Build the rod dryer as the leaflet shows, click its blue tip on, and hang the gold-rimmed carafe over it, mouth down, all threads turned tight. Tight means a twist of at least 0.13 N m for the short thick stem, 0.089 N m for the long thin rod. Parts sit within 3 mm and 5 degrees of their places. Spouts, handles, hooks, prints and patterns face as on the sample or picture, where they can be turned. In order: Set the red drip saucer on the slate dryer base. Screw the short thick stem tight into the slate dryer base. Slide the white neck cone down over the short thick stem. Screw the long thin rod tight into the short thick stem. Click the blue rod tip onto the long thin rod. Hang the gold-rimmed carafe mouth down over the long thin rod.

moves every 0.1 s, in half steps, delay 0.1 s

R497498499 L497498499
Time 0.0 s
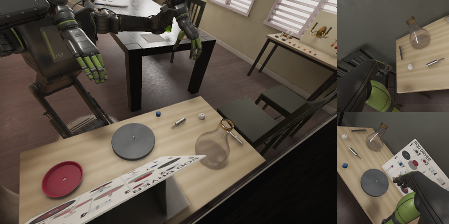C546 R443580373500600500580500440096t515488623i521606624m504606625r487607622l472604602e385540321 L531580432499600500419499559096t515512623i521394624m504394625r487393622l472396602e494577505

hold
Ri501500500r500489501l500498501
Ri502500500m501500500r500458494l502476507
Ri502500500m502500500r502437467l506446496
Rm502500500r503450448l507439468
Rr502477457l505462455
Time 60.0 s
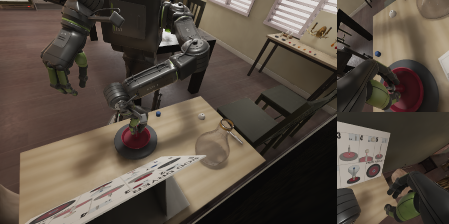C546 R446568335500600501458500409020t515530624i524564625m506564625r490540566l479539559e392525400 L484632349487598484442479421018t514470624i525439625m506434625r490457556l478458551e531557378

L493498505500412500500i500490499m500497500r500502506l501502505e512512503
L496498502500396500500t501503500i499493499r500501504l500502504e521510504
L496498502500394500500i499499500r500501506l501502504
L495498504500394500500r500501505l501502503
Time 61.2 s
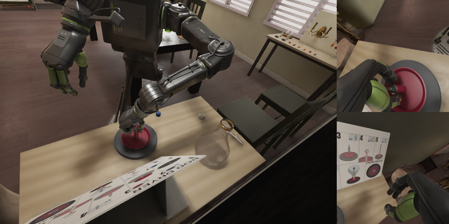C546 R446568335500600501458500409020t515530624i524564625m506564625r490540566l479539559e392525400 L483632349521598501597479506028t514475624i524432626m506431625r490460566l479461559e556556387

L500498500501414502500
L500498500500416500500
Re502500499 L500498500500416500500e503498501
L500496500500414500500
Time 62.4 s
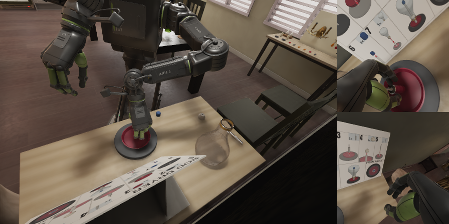C546 R446568335500600501458500409020t515530624i524564625m506564625r490540566l479539559e392525400 L484632348488598517442479579028t514475624i524432626m506431625r490460566l479461559e546558382

L502498506500394500500
L502498504500394500500
L501498506502408499500t501490501i500505500m500510501
L500498504502438499500m500511501e474512496
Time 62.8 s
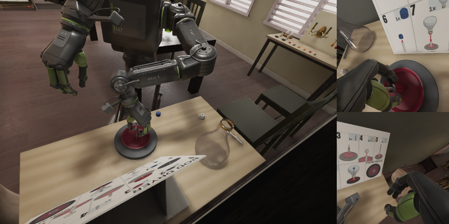C546 R446568335500600501458500409020t515530624i524564625m506564625r490540566l479539559e392525400 L484632349479598504404479517025t515473624i524433626m506433625r490460566l479461559e537562380

L499498503500470500500t500495500i500506500m500505500
Li500506500m500500499
Lt501495498i500501499m500504498
L499498503500502500500t501486496i499504498m500509497r500500499l500500499
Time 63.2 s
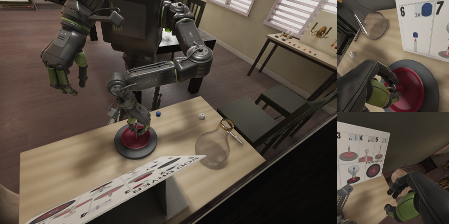C546 R446568335500600500458500409020t515530624i524564625m506564625r490540566l479539559e392524400 L484632349479598501402479504015t515468625i524439626m506437626r490460566l479461559e536563380

Lt502481494i499506497m500511496r500500497l501500497
Li499506498
Lt501483495r500500497l501499497
L498496501500520500500m499511496r500500497
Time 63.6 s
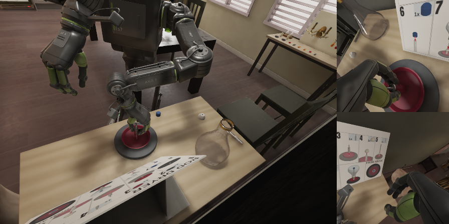C546 R446568335500600501458500409020t515530624i524564625m506564625r490540566l479539559e392524400 L484632349479598502402479505013t515467624i524440625m507438626r490460563l479460556e536563380

R499498503 L499496498498560501500l500500498
L499498498498590501500r500500497l500500498e533478505
L499498498500602500500
L497498499500602500500r500499497l500499498
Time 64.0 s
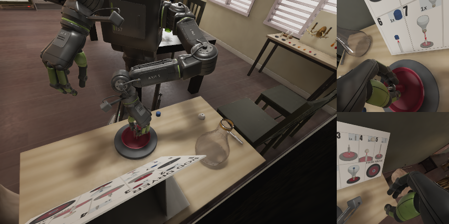C546 R446568335500600500458500409020t515530624i524564625m506564625r490540566l479539559e392525400 L484632349483598513421479558013t515467625i524440625m506438626r491460559l479460554e542559381

L496498500500602500500e548480514
L496498500499602503500t501480493i499506498m500512495l500499498
L496498500501602502500t500482494i499505499m500510496r499499499e545482518
L494498501500604500500t501480493m500511495r499499499l500499499
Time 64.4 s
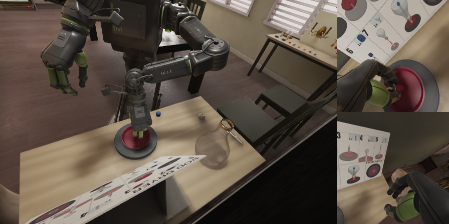C546 R446568335500600500458500409020t515530624i524564625m506564625r490540566l479539559e392525400 L484632349497598521483479596013t516467625i523440625m506438626r490459557l479459552e551555384

L494498501498604501500t501478492i499506498m499512495
L494496501499600503500r500499499e528488514
L493496503501594502500t500479492
L494496502500590500500r500499499e504480500
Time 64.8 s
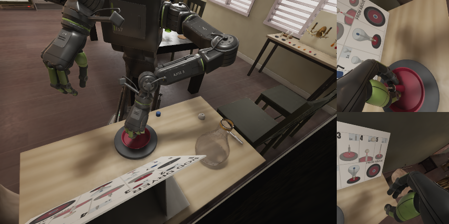C546 R447568335500600501458500409020t515530624i524564625m506564625r490540566l479539559e392525400 L484632349512598518553479582012t516467625i523441625m506439626r490458556l478458551e558552388

L494496502501586502500
L494496502501582502500
L494496502499582503500
L493496503498584501500
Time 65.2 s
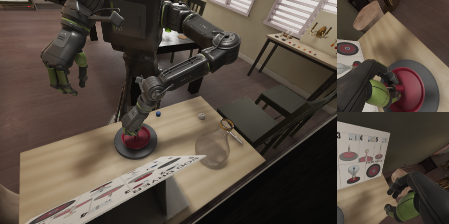C546 R446568335500600500458500409020t515530624i524564625m506564625r490540566l479539559e392525400 L484633349520598507591479535012t516467625i523441624m506439626r490457556l478458551e558552388

L493494503500588500500t499478492e482546493
L494494502502596499500
L495494504503602501500
L495494504501602502500
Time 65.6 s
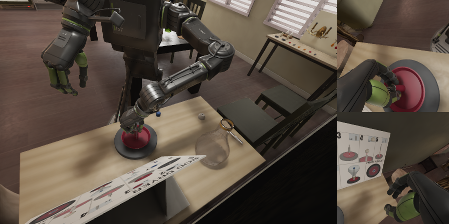C546 R447568335500600501458500409020t515530624i524564625m506564625r490540566l479539559e392525400 L484633349521598494595479477012t517467625i524440625m506439626r490457556l478458551e555559386

L495494504500602500500e441510475
L495494504500604500500t497478492
L497494503500604500500
L497496503502604499500e443496483
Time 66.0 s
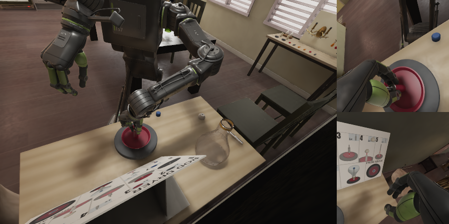C546 R446568335500600501458500409020t515530624i524564625m506564625r490540566l479539559e392525400 L484633349511598482552479418012t517466625i524440625m506439626r490457556l478458551e545562382

L497496503501604497500t496480492
L497496503499604498500e451484486
L499496503500604500500
L499496503499604498500e466482491
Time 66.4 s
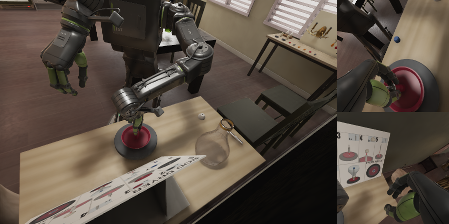C546 R446568335500600501458500409020t515530624i524564625m506564625r490540566l479539559e392525400 L484633349493598480471479407012t516466624i524440625m506438626r490457556l478458551e534559379

L499496503499590498500t496479492m500514494
L497496503501552497500i499507498
L497496503501518497500
Li499506498
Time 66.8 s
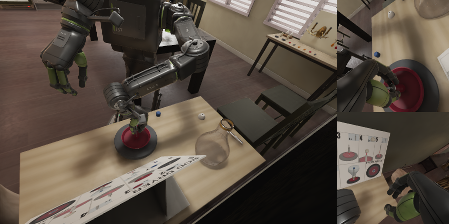C546 R446568335500600501458500409020t515530624i524564625m506564625r490540566l479539559e392525400 L484633349486598485435480427012t514466624i524440625m506438626r490457556l478458551e531557378

Lt498480493m500513495
Lt498488496i499502499m500508497
L497496503498498501500t500497499i500501500m500502499
L497496503498492501500t500501500i500499500m499499500
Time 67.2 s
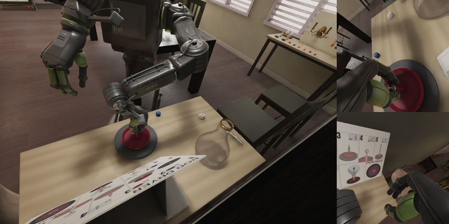C546 R446568335500600501458500409020t515530624i524564625m506564625r490540566l479539559e392525400 L484633349486598485435480427013t514467625i524440625m507437627r490457556l478458551e531557378

L497496503500484500500t500503500i500497500m499497500
L497496503500470500500t500507500i500494500m500494500r500500501l500500501
L495496504500436500500t500508500i500491500m500494499r500500503l501502503e508506503
L496498502500406500500t501505500m500497499r500501504l501503504
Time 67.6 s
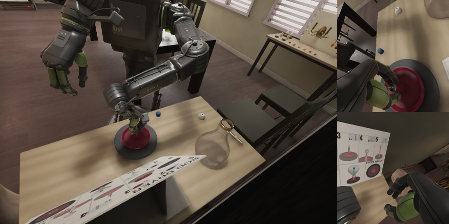C546 R446568335500600500458500409020t515530624i524564625m506564625r490540566l479539559e392525400 L484632349491598482457480412026t514473625i524433625m506432626r490458557l478459552e531558378

L498498501500396500500i500498500m500500499r500502506l500501504
L498498501500394500500r500500504l500501503e540508511
L496496502498392501500r500500504
L496498502500394500500r500500502l500500502
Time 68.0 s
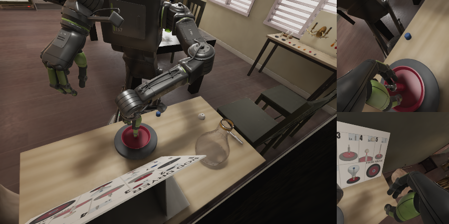C546 R446568335500600501458500409020t515530624i524564625m506564625r490540566l479539559e392525400 L484632349507598480532479408029t515475625i524431625m506431625r490459563l478461557e539560380

L498498501500394500500r500500502l500500502e554500518
L498498501500394500500r500500502
L498496501500394500500l501500502e555486522
L498498501500394500500r500501501
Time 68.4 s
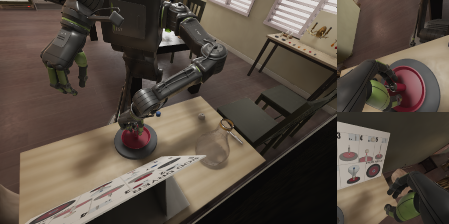C546 R446568335500600501458500409020t515530624i524564625m506564625r490540566l479539559e392525400 L484632349519598491588479458029t515475625i524431625m506431625r490459565l478461559e551559385

L498498501500400500500
L498498501501406502500e527476512
L500498500500410500500
L500496500500414500500
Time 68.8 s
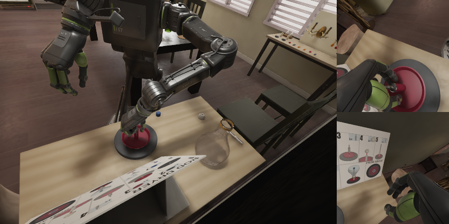C546 R446568335500600501458500409020t515530624i524564625m506564625r490540566l479539559e392525400 L484632349521598505594479527029t515475625i524431625m506431625r490460566l479461560e558554388

Re501502497 L499498503500416500500e509494505
L499498503500416500500
L500498500500414500500
L502498499500408500500
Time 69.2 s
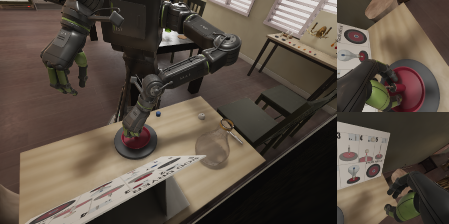C546 R446568335500600501458500409020t515530624i524564625m506564625r490540566l479539559e392525400 L484632349515598515567479572029t515475625i524431625m506431625r490460566l479461560e559553389

L501498502500402500500
L501498502500396500500e469510483
L501498502500394500500
L501498502499392498500
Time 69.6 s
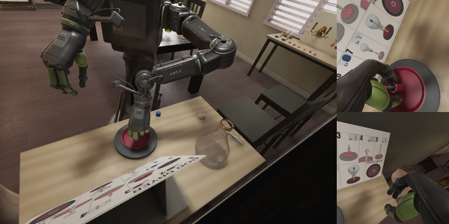C546 R446568335500600501458500409020t515530624i524564625m506564625r490540566l479539559e392525400 L485632349498598521492479597029t515475625i524431625m506431625r490460566l479461560e554556386

L501498502501392497500e447516477
L502498504502392499500
L500496504500392500500
L501498506500394500500e451520486
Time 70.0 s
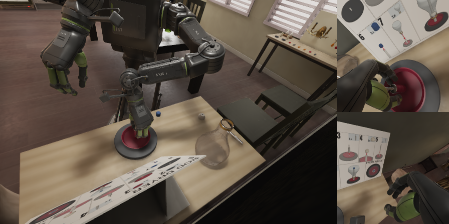C546 R446568335500600501458500409020t515530624i524564625m506564625r490540566l479539559e392525400 L484632349483598513424479561029t515475625i524431625m506431625r490460566l479461560e543560382

L500498504500394500500t500497500i500501501m500502500
L499498503502416499500t500494500i500511501m500511500
L498498505502448499500t500494500
L499498503500478500500t500495500m500506500
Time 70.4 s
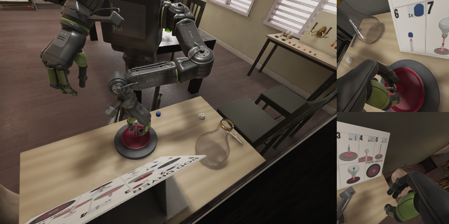C546 R446568335500600501458500409020t515530624i524564625m506564625r490540566l479539559e392525400 L484632349479598502402479506016t515470625i524439626m506439626r490460566l479461560e536564380

Lt500495500i499503499m500500499
L497498503500502500500t501494498i499505498m500504498
Lt502486495i498509497m500508496r500500497l500500498
Lt502485494i498510496m500510496
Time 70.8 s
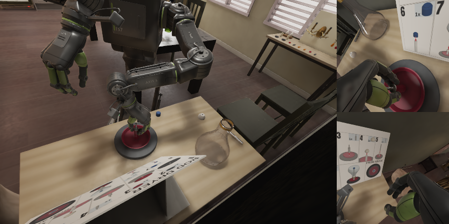C546 R446568335500600501458500409020t515530624i524564625m506564625r490540566l479539559e392525400 L484632349479598502402479504013t515468624i524441626m506439625r490460565l479461559e536564380

Lt501487496i498509497m500509497r500500497l501500497
L498496501498502501500t501486496i498509497r500500497
L498496501498532501500t501484495i498509497m499509496r500500497l501499498
L497496499500572500500t502482494i498511497m499510496r500500497l500500498e523482503
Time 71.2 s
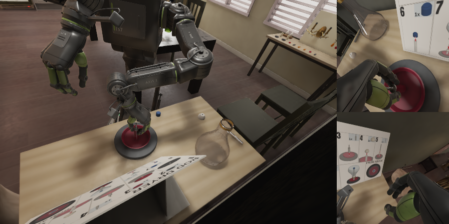C546 R446568335500600501458500409020t515530624i524564625m506564625r490540566l479539559e392525400 L484632349479598503403479513013t515468624i524441626m506440626r490460561l479460556e537564380

L497498499500596500500t502480493i498512496m499511495r500500497l500500498
L498498501500602500500t502479493l500500498e541472509
L496496502501604502500t502480493i497511496r500499497l500499498
L497498503501604502500t501481494i497510496m500510496l500499498
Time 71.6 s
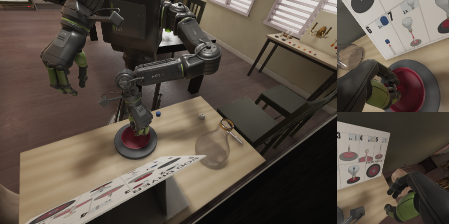C546 R446568335500600501458500409020t515530624i524564625m506564625r490540566l479539559e392525400 L484632349487598517438479575012t516468624i525442626m506440625r491460558l479460553e545559382

L497498503499602503500e547486519
L497498503500602500500t501482494m500509496r499499499l500499498
L497498503500604500500t500483494i498510496
L498498505501602502500t500484494m500509496r499499499e536482517
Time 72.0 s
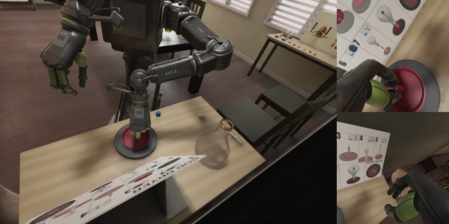C546 R446568335500600501458500409020t515530624i524564625m506564625r490540566l479539559e392525400 L484632349502598521508479597012t516468624i524441626m506440626r490458556l478459551e555556386

L498496505501598502500r500498499
L498496505501594502500t500483494e514482507
L500496504501588502500t500481494i497512496m500511495
L500496504500584500500t500481493
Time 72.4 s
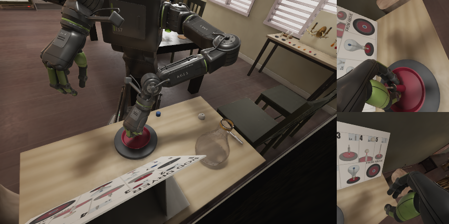C546 R446568335500600501458500409020t515530624i524564625m506564625r490540566l479539559e392525400 L484633349515598515570479569012t516468624i524441626m506440626r490457556l478458551e559552388

L500496504500582500500
L500496504500584500500e491510495
L499496503500584500500t499482494
L501496502502588499500
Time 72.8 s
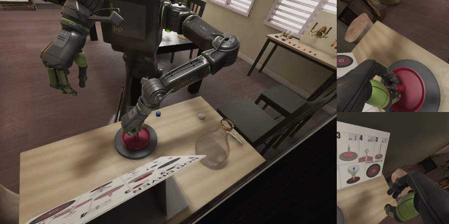C546 R446568335500600501458500409020t515530624i524564625m506564625r490540566l479539559e392525400 L484633349521598502597479515012t516468624i524441626m506440626r490457556l478458551e557554387

L501496502502596499500
L501496502502602499500t499484495i498512496m499510496
L503496501500604500500i498511496
L503496501500602500500e442510477
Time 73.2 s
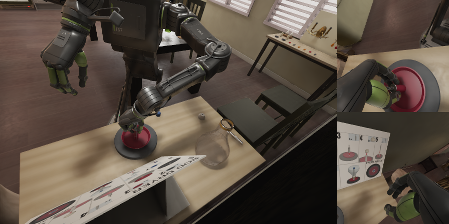C546 R446568335500600500458500409020t515530624i524564625m506564625r490540566l479539559e392525400 L484633349517598488581479446012t516468624i524441626m506440626r490457556l478458551e550560384

L503496501499602498500t499485495
L502496499499604498500t499486495i498510496m500509496
L502496499499604498500e443498483
L502496499499602498500i498510497
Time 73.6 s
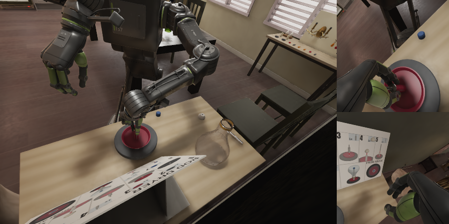C546 R446568335500600501458500409020t515530624i524564625m506564625r490540566l479539559e392525400 L484633350504598480521479404012t516468624i525441626m506440626r490457556l478458551e538561380

L501494497499602498500t499485495m500510496e457488490
L501494497499602498500t499483494i497511496m500511495
L501496497499604498500i497512496e468484492
L501496497499580498500t499484495
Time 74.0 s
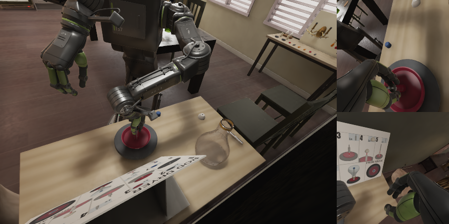C546 R446568335500600501458500409020t515530624i524564625m506564625r490540566l479539559e392525400 L484633350488598483448480417012t515468624i524441626m506439626r490457556l478458551e531558378

L499494498497538499500i498511496m499510496
hold
hold
Lt501485495i498509497
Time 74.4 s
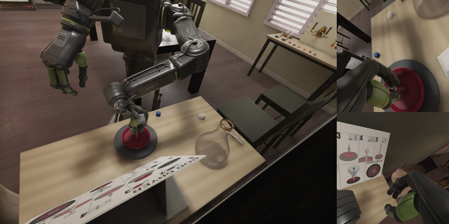C546 R446568335500600501458500409020t515530624i524564625m506564625r490540566l479539559e392525400 L484633349486598485435480427012t514468624i525442626m505439626r490457556l478458551e531557378

L499498503500500500500
hold
hold
hold
L499498503500500500500
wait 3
